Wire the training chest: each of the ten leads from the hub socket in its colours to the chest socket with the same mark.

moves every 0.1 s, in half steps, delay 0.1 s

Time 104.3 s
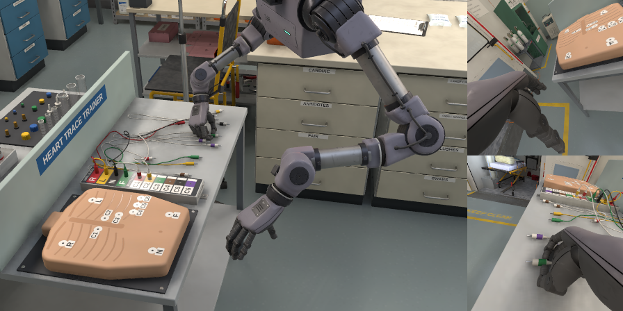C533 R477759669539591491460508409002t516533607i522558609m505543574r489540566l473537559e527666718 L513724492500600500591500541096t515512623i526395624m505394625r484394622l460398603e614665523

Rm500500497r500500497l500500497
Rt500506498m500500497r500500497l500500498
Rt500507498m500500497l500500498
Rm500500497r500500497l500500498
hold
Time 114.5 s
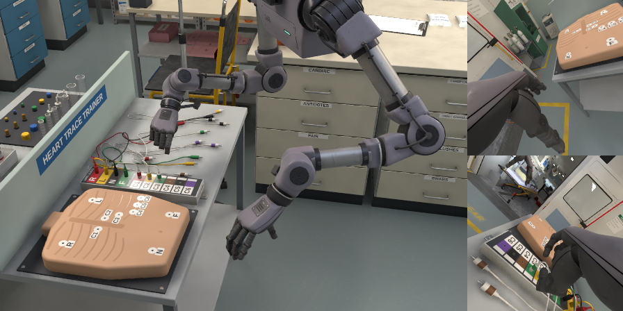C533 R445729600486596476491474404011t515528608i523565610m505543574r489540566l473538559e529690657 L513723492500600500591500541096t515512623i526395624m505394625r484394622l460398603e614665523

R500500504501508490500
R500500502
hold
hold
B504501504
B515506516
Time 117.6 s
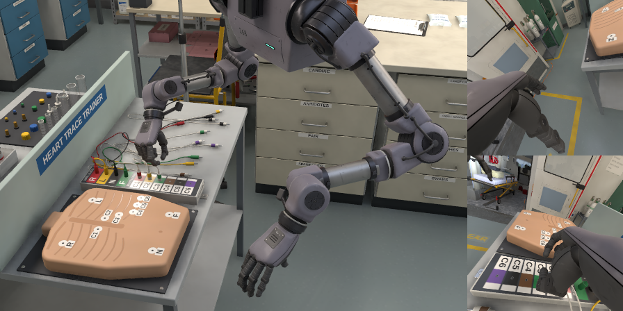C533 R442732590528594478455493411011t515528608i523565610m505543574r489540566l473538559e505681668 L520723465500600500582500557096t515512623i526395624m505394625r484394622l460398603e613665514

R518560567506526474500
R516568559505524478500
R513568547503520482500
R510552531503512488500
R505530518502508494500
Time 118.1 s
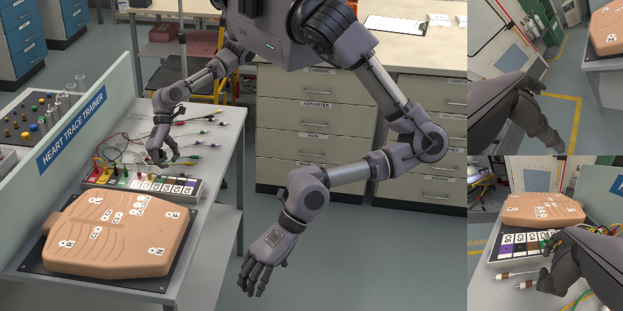C533 R447747606542587474436508424011t515528608i523565610m505543574r489540566l473538559e504674680 L520724465500600500582500557096t515512623i526395624m505394625r484394622l460398603e613665515

R503514508
hold
hold
hold
R508504499500500498500
R518508497
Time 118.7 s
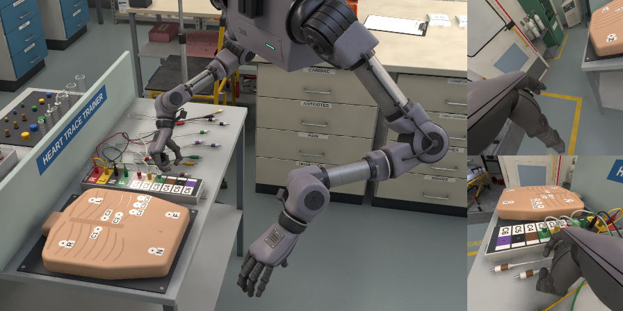C533 R448751608544586473434511426011t515528608i523565610m505543574r489540566l473538559e504674680 L520723465500600500582500557096t515512623i526395624m505394625r484394622l460398603e613665515

R532518494
R540524493
R532526496
R516526499
R502522500
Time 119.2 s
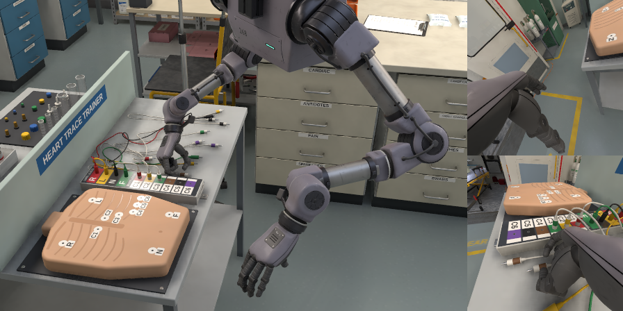C533 R456756607545585473434511426011t515528608i523565610m505543574r489540566l473538559e511675676 L520723465500600500582500557096t515512623i526395624m505394625r484394622l460398603e613665515

R500518498
R500510498
hold
R502506498t500501500i500499500
Rt500504500i500495500
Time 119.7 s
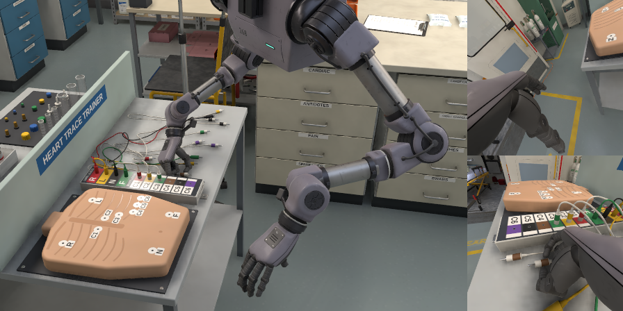C533 R456759607544586473433510426010t516528608i522564609m505543574r489540566l473538559e511676675 L520724465500600500582500557096t515512623i526395624m505394625r484394622l460398603e613665515

hold
Rt500504500i500495500
Ri500495500
Ri499495500
Rt500499500i500498499
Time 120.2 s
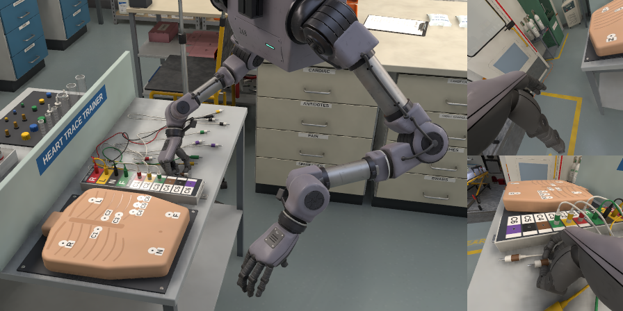C533 R456759607543586473433510426004t516532608i522559610m505543574r489540565l473538559e511676674 L520724465500600500582500557096t515512623i526395624m505394625r484394622l460398603e613665515

Rt500504498i500495497m500500498r500501499l500500499
Rt500508497i499492496m500500497r500500497l500500497
Ri499492496m500500497
Rt501508497m500500497r500500497
Ri499493496m500500497r500500497l500500498
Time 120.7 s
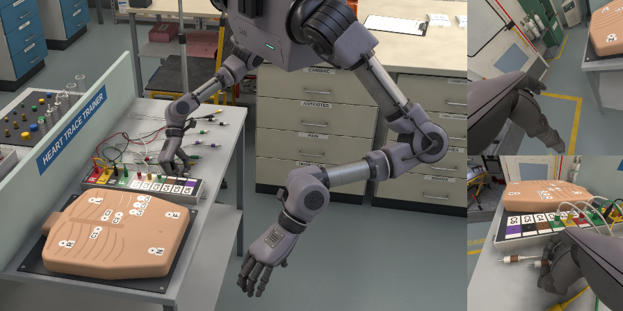C533 R455759606543586473433510426002t516533608i522556609m505543571r489540563l473538557e511676674 L520723465500600500582500557096t515512623i526395624m505394625r484394622l460398603e613665515

Rm500500497l500500498
Rt501508497m500500497r500500497l500500498
R504506504502500498500m500500497l500501498
hold
Rm500500497r500501497l500501498
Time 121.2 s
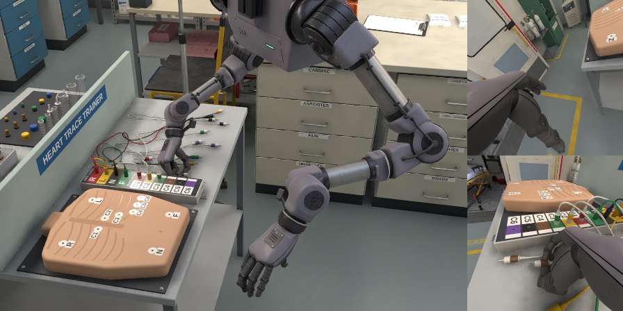C533 R455759606544586473434511426001t516533607i522556609m505543567r489541560l473538554e511677674 L520723465500600500582500557096t515512623i526395624m505394625r484394622l460398603e613665515

hold
R506502504t501510497i500491496m500501498l500501498
R506494504t501513495i499489494r500501498
R504480502i499488493m500501499r500501498l500501499
R498460498498498504500i499489494
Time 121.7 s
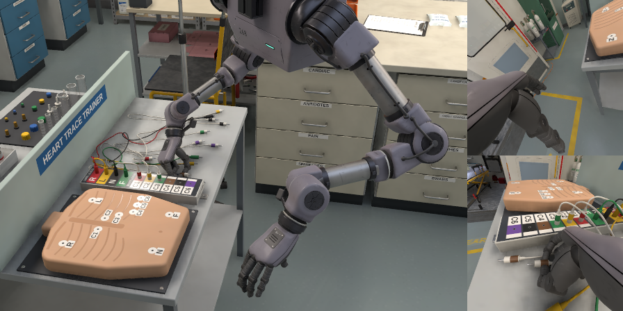C533 R456759607544586474434511426001t515534608i522555609m505544563r488542557l472540551e511676674 L520723465500600500582500557096t515512623i526395624m505394625r484394622l460398603e613665515

R495442492499494512500t502508497i500493497r500501499
R495438488497488520500t502506498i500494498
R495440484498482528500
R493448482498480532500
R493454480496482532500
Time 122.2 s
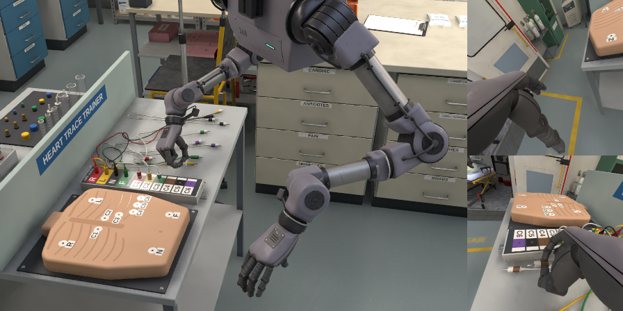C533 R455745605534591476439502421002t515533609i522555610m505545563r488543556l472540551e515672679 L520723465500600500582500557096t515512623i526395624m505394625r484394622l460398603e613665514

R495464480496482532500
R493474482496480532500
R493484480496480532500
R493490480496480534500
R495492482496482534500
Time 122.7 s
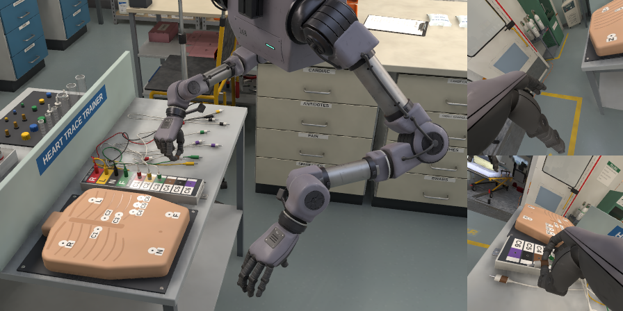C533 R452737600509597477456483412002t515533609i522555610m505545563r488543556l472540551e520672677 L520723465500600500582500557096t515512623i526395624m505394625r484394622l460398603e613665515

R495492482496482532500
R495490482498480532500
R493490482498480532500
R495492482496480532500
R495494484496480532500
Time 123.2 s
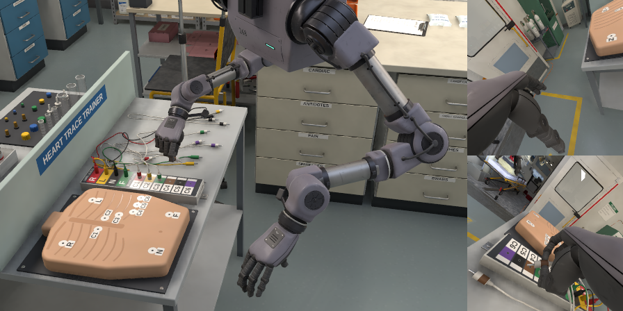C533 R449734595484595474480471406002t515533609i522555610m505545563r488543556l472540551e525672673 L520723465500600500582500557096t515512623i526395624m505394625r484394622l460398603e613665515

R493494482496482534500
R493494482496482534500
R493494482496480532500
R493498484498480532500
R493500484498480532500
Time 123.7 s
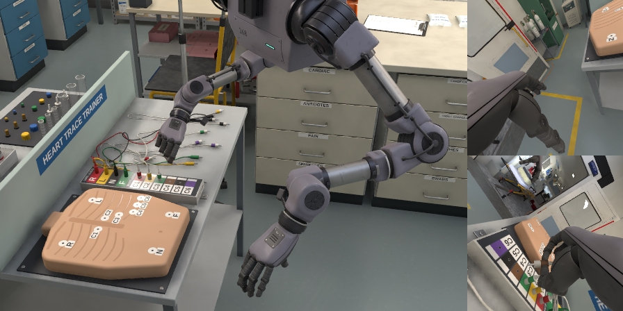C533 R447732590461586467506466406002t515533609i522555610m505545563r488543556l472540551e526673671 L520723465500600500582500557096t515512623i526395624m505394625r484394622l460398603e613665515

R495504484496482532500
R495518486498486526500
R495534490499490518500
R498536494499494510500
R500528500
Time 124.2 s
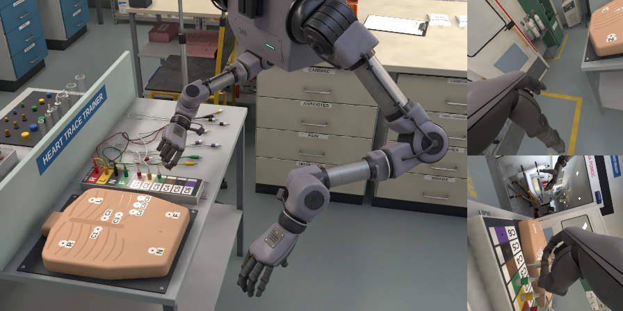C533 R445735586446573459527469409002t515533609i522555610m505545563r488543556l472540551e523675670 L520723465500600500582500557096t515512623i526395624m505394625r484394622l460398603e613665515

R500516502
hold
hold
hold
hold
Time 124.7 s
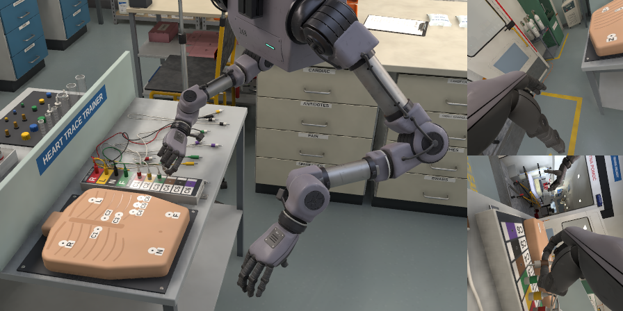C533 R444739586445572458529469409002t515533609i522555610m505545563r488543556l472540551e522675670 L520723465500600500582500557096t515512623i526395624m505394625r484394622l460398603e613665515

R502508498
R504516496500500498500
R501516492
R497512492
R495510492
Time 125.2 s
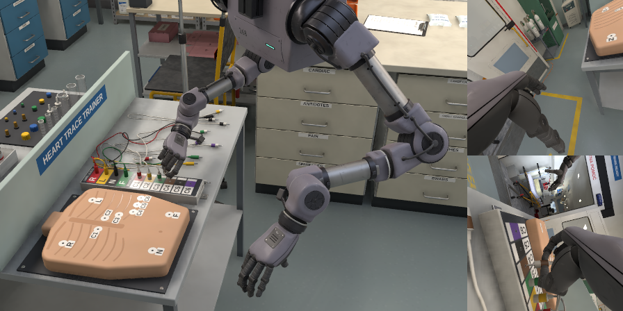C533 R445742585446573458528469409002t515533609i522555610m505545563r488543556l472540551e521676668 L520723465500600500582500557096t515512623i526395624m505394625r484394622l460398603e613665515

R496508496
R502504502
R507502508
R511502509
R511502511t501508497i499493496
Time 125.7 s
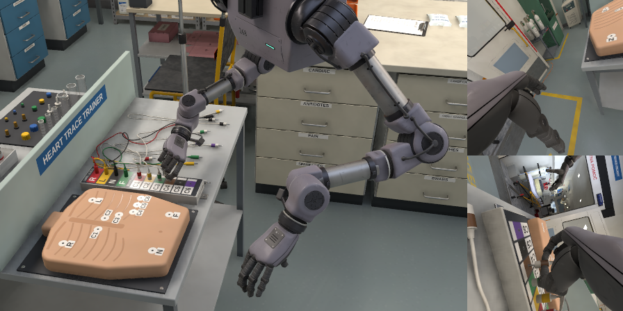C533 R445743585446573458529469409002t514533609i522555610m505545563r488543556l472540551e521677668 L520723465500600500582500557096t515512623i526395624m505394625r484394622l460398603e613665515

R511500511t502507497i500494496
R511500509
Rt503508497
hold
hold
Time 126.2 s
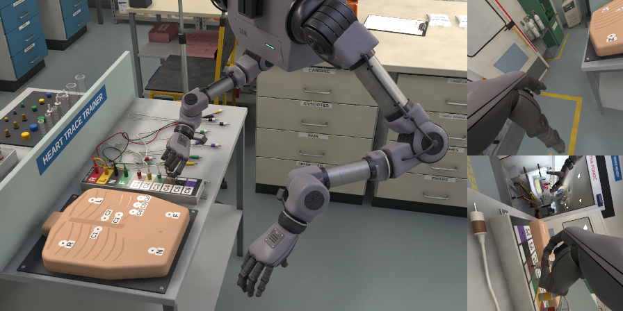C533 R447743587446573458529469409001t513533609i522555609m505545563r488543556l472540551e522675670 L520723465500600500582500557096t515512623i526395624m505394625r484394622l460398603e613665515

hold
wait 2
R502504502t503511495i499490495r500499501
R502508502t504514493i499488493
R502512504498498498500t504516492i499486491
R502516506496498496500t505518491i499484489
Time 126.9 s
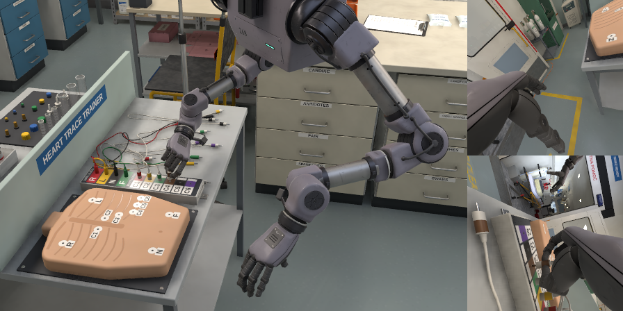C533 R447744587446573458529469410001t513534608i522555610m505545563r488542556l472540551e522675670 L520723465500600500582500557096t515512623i526395624m505394625r484394622l460398603e613665515

R501520508494500496500t506521489i499481487r500501499
R499520508494500496500t507523487i499479484
R501520510t508524485i498476481
R503518508500500498500t509526483i498474478
Rt509525484
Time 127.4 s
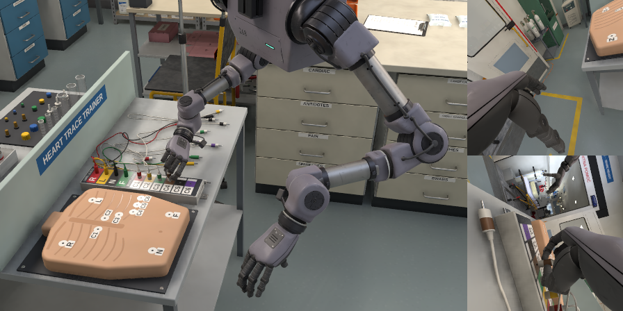C533 R447746588448572454528463411000t510537607i522556611m505545563r488543555l472540551e517675673 L520723465500600500582500557096t515512623i526395624m505394625r484394622l460398603e613665515

R505516508
R507514510i498473477
hold
R503508510t511525483i498472476
hold
hold
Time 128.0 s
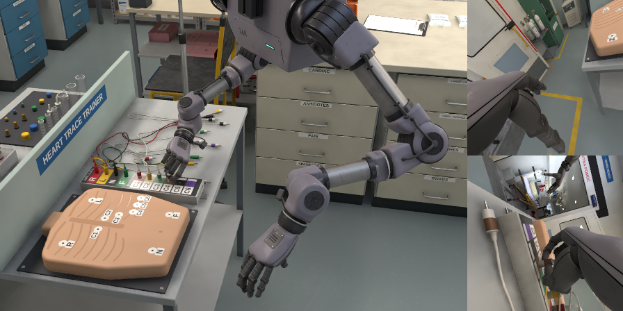C533 R447747588448572454528463411000t509539608i522557612m505545563r488544555l472540551e517675673 L520723465500600500582500557096t515512623i526395624m505394625r484394622l460398603e613665515

R503508510
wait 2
R500506506
R500506502
R500508504500500500500
R501510508
R499514510500500498500
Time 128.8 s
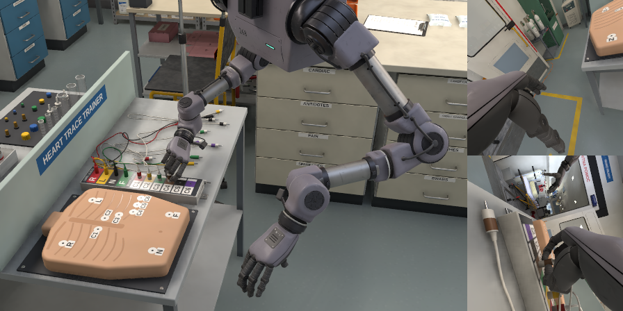C533 R447747588448572453528463412000t508539608i522557612m505545563r488544555l472540551e517676673 L520723465500600500582500557096t515512623i526395624m505394625r484394622l460398603e613665515

R499516512500500498500
R499516512500500498500
R499516510
R501518510
R503518512
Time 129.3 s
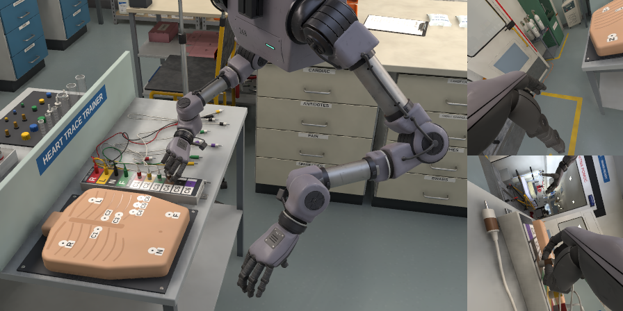C533 R447748588449571452527461412000t508540608i522557612m505545563r488544555l472540551e515675674 L520723465500600500582500557096t515512623i526395624m505394625r484394622l460398603e613665515

R505518514
R505518516
R503518516
R501518516
hold
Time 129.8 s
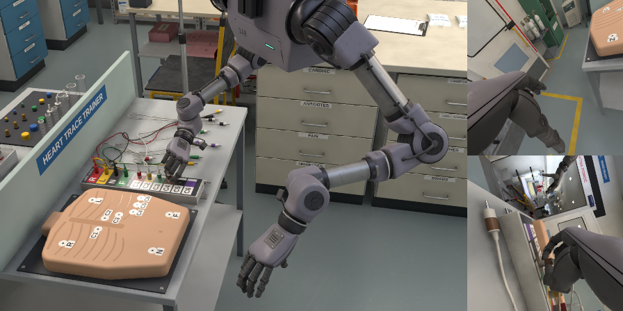C533 R447748588448571452527461412000t508540608i522557612m505546563r488544555l472540551e515675674 L520723465500600500582500557096t515512623i526395624m505394625r484394622l460398603e612665515

hold
R501510508t511522484i498471477
R500502502t510518488i498474482m500500499
R500498500t509514492i498478486m500500498r500500499l500501499
Rt509512493i499481488
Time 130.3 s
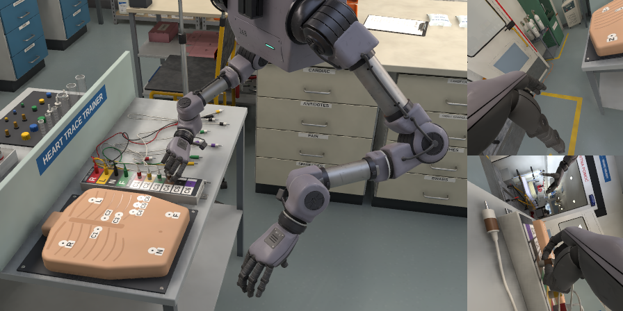C533 R447747588449572453527462412000t508540608i522557612m505546563r488543555l472540551e516675673 L520723465500600500582500557096t515512623i526395624m505394625r484394622l460398603e613665515

R498498502t507508495i499488491m500499502r500499502l500499501
Rt506498498i500499495m500499506r500499505l500499504
Rt506492500i501507497m500499509r500498507l501498506
Rt505491500i501508498r500499506
Rt503492501i501507500m500500505r500499508l500499505
